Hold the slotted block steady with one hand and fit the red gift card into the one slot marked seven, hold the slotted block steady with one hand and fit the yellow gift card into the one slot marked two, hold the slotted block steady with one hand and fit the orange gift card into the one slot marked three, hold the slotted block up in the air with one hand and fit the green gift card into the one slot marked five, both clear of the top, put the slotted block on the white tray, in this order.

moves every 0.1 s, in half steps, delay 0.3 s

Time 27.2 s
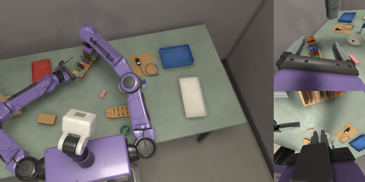C566 R444802439501600500551499586013e497754374 L420812434561529574565535433094e337775329

R498544500500498500500 L458554488467472486500
R500538500 L457562484468472488500
R500534500 L459570484468474489500
R500528500 L470582489475480492500
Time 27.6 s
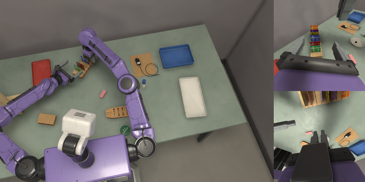C566 R442812440501600500547500588013e494760375 L412821433550538578579516441094e335781326

R500522498 L483588496484488496500
R500516500 L494576501
R500512500 L500554502
L502528501
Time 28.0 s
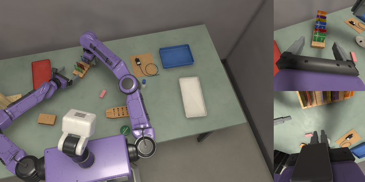C566 R442817440501600500547500588013e495763376 L405834431542549577588501452094e333785324

hold
L500502500
hold
L500500500500500498500
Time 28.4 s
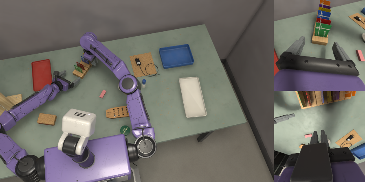C566 R442820440501600500547500588013e496764376 L405843431541550576588500453094e335790325

hold
hold
L506506507500500500494
L512516515
L520530528
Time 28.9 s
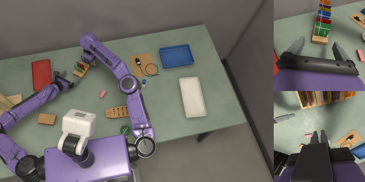C566 R442819440501600500547500588013e496764376 L405843431541550576588500453094e335791325

L524538537
L527544543
L527542541
L521534532
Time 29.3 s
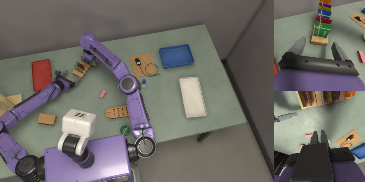C566 R442819440501600500547500588013e496763376 L407846434541550576588500453088e338792327

L512524522
L505514511
hold
hold
